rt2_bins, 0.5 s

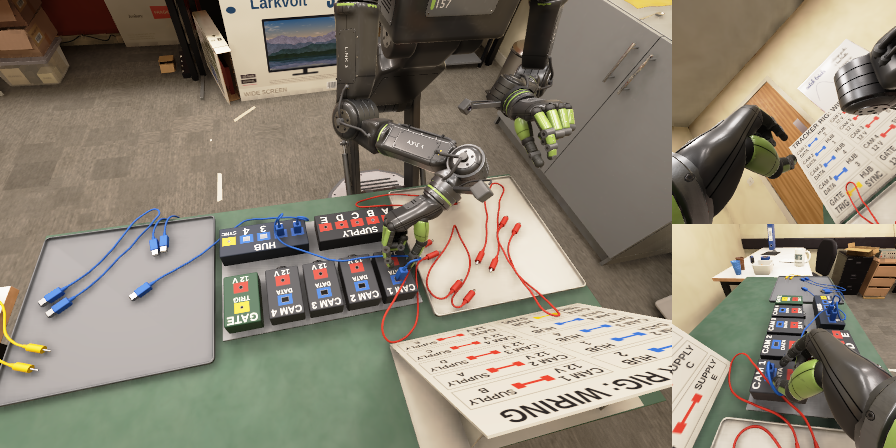R 541 -229 76, 58 -17 -79, -21 -98 5, 9, tips 15 30 124, 15 64 125, 6 44 70, -10 41 63, -21 39 58. L 452 50 232, 92 -4 -40, -38 24 -89, 14, tips 15 -27 125, 15 -68 126, 6 -44 74, -10 -40 66, -22 -39 59. Base. Camera 790 -438 625, -54 16 -82, 21 98 5

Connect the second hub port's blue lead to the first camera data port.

0 108 131 172 128 128 128 215 128 127 128 128 127 128 128 128 131 128 128 130 127 128 129 128 128 128 128 128 128 217 128 128 128 128 128 128 128 128 128 128 128 128 128 128 128 128 128 128
